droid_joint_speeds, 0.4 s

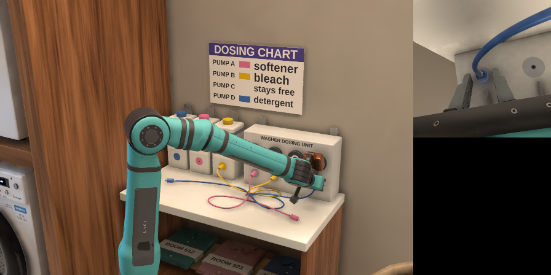R joints 33 1 117 68 33 -88, 715 -284 65, 81 8 -58, -9 100 0, 34. Camera -843 -1021 859, 74 59 -33, 62 -78 -3

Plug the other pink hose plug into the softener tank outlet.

[-0.01, -0.17, 0.11, -0.13, -0.21, 0.31, 0.69]
